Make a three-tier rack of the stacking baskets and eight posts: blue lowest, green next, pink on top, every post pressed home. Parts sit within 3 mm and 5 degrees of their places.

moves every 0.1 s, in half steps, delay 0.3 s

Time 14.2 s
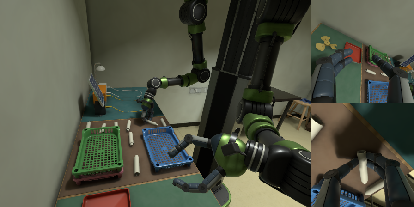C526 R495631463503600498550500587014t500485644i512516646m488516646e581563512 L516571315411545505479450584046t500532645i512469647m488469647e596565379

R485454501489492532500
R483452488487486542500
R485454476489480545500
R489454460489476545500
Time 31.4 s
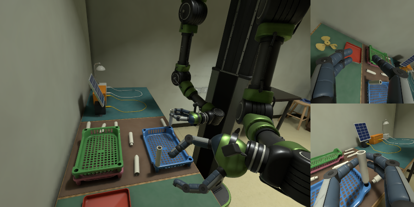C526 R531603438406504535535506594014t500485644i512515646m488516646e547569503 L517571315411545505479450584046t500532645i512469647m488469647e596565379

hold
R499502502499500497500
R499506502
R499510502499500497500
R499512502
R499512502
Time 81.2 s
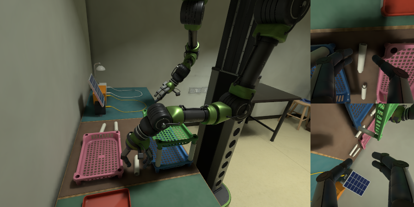C526 R508594466436546438508424436045t500468645i512531647m488531647e575534568 L489625367500600503401500487046t500532645i512469647m488469646e588567397

R499506508536476513500
R500504506528482510500
R501502503517488506500
hold
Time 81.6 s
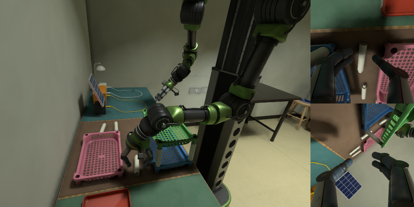C526 R508595468441554440525441423045t500468645i512531647m488531647e572535568 L489625367500600503401500487046t500532645i512469647m488469646e588567397

hold
hold
hold
L502512501t500496500i500505500m500504500
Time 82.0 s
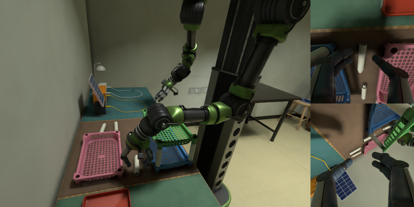C526 R508596469443558441532449420045t500468645i512531647m488531647e571536567 L489625367500600503401500487046t500532645i512469647m488469646e588567397

L503524503m500505500
L503532503t500495500i500505500
L503534503t500496500i500505500m500505500
L504528501t500496500i500505500m500505500
L502522501t500496500i500505500m500505500
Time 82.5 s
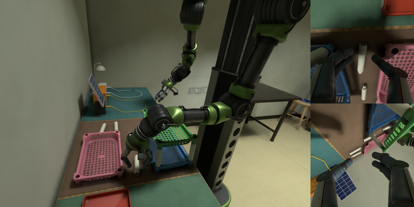C526 R508596469443558441532450420045t500468645i512531647m488531647e571536567 L489626367500600503401500487041t500530645i512472647m488471646e588567397

L502512501502500501500t500496500i500505500m500505500
Lt500496500i500505500m500505500
Lt500496500i500505500m500505500
Lt500496500i500505500m500505500
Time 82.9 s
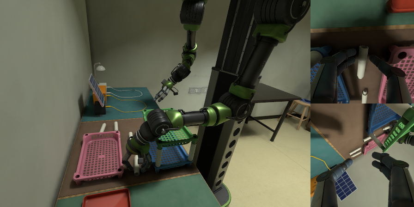C526 R508596469443558441532450420045t500468645i512531647m488531647e571536567 L489631367500600503401500488031t500525645i512478647m488477646e588567397

Lt500496500i500505500m500505500
Lt500496500i500505500m500505500
Lt500501500i500506500m500502500
Lt500496499i500504499m500503499
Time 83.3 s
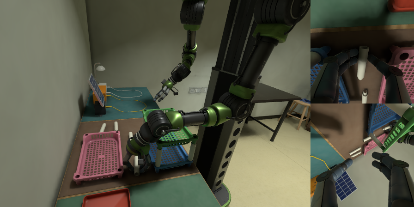C526 R508596469443558441532450420045t500468645i512531647m488531647e571536567 L489631368500600504401500487021t500520645i512482647m488482646e588567397

Lt500486494i500511495m500511495
Lt500476488i500517492m500517492
L501496498t500474487i500519491m500519491
L501490498
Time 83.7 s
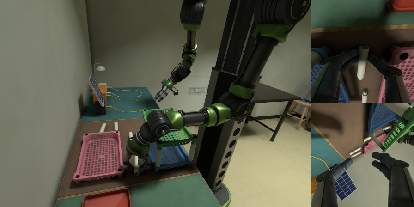C526 R508596469443558441532450420045t500468645i512531647m488531647e571536567 L489631368500600504401500487018t500520646i512485647m488485647e588567397

L499478497499502502500t500477489
L496466499496506505500
L491456497493516513500
L483450494489526519500
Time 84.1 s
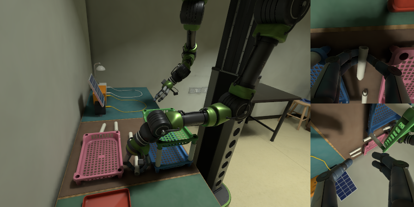C526 R508596469443558441532450420045t500468645i512531647m488531647e571536567 L489631367500600504401500488014t500517644i512486646m488485646e588567397

L480448491484532526500
L479446488481536529500
L482446490479536529500
L484444490479534531500
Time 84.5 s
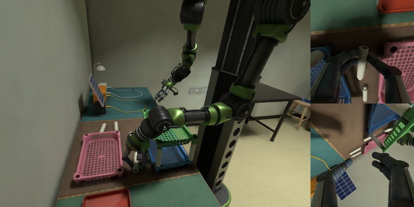C526 R508596469443558441532450420045t500468645i512531647m488531647e571536567 L487625367495600501400495494014t500517644i512486646m488485646e589567398

L488444492476532532500
L492444493474530531500
L494442494474530531500
L498442495472528531500
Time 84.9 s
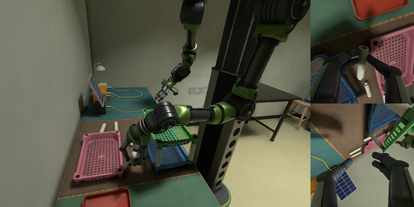C526 R508596469443558441532450420045t500468645i512531647m488531647e571536567 L484617365479597493403480515014t500517644i512486646m488485646e593568399

L501440496470528532500
L506440496470526532500
L508438496468524531500
L513438498466522530500
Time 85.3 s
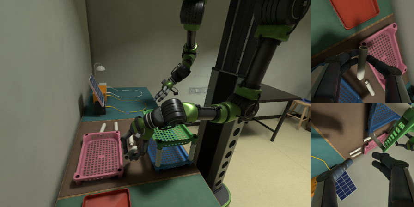C526 R508596469443558441532450420045t500468645i512531647m488531647e571536567 L482608364461591484412468534014t500517644i512486646m488485646e598569401

L517438500465520532500
L522438499463518532500
L525438500463518532500
L529436502462516531500
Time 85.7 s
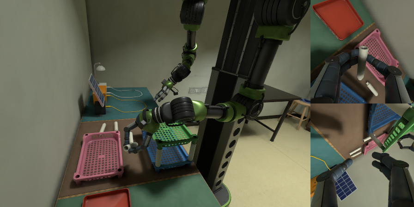C526 R508596469443558441532450420045t500468645i512531647m488531647e571536567 L482598363444579476423462552014t500517644i512486646m488485646e605569404

L533436503462514531500
L537436503460512530500
L543438505458510528500
L547440506458508528500
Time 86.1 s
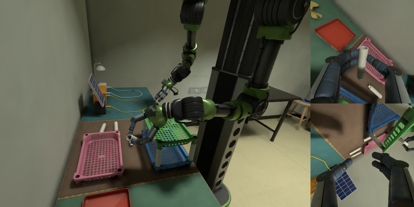C526 R508596469443558441532450420045t500468645i512531647m488531647e571536567 L486588363429563468436462566014t500517644i512486646m488485646e613568408

L552442508457506527500
L556444509457504527500
L562450509455504525500
L568460511454502522500
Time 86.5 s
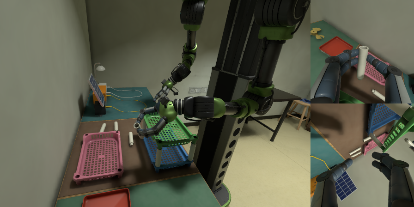C526 R508596469443558441532450420045t500468645i512531647m488531647e571536567 L491578364419543460445469578014t500517644i512486646m488485646e622567413

L573478515453500519500
L575500516454498518500
L561524513462498512500
L543542511472498507500
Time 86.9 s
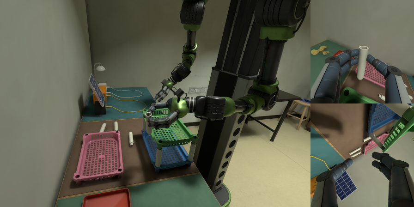C526 R508596469443558441532450420045t500468645i512531647m488531647e571536567 L501569365414522455451482585014t500517644i512486646m488485646e631563420

L523538506
hold
L504510499
Lt500478490i500520491m500520491
